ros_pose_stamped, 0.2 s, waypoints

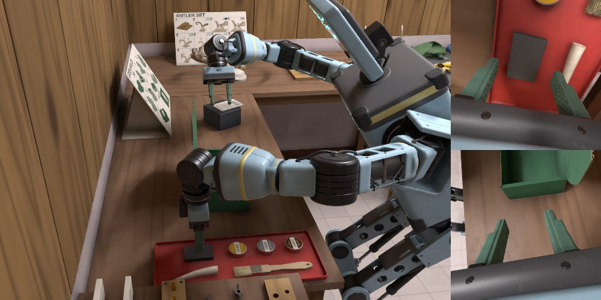R 580 -212 199, -11 66 -74, 99 15 -1, 48. L 625 354 63, 0 0 -100, -14 99 0, 70. Base. Camera 550 1204 791, 1 -87 -49, -100 -1 1
right_pose: {position: {x: 0.5803, y: -0.2116, z: 0.1991}, orientation: {x: -0.608, y: -0.709, z: -0.231, w: 0.273}}
right_gripper: {position: 0.0485}
left_pose: {position: {x: 0.6247, y: 0.3539, z: 0.0633}, orientation: {x: 0.072, y: -0.997, z: 0.000, w: 0.001}}
left_gripper: {position: 0.0695}
base: {forward: 0.0000, left: 0.0000, turn_left: 0.000}

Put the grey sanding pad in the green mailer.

left_pose: {position: {x: 0.6277, y: 0.3529, z: 0.0283}, orientation: {x: 0.072, y: -0.997, z: 0.000, w: 0.002}}
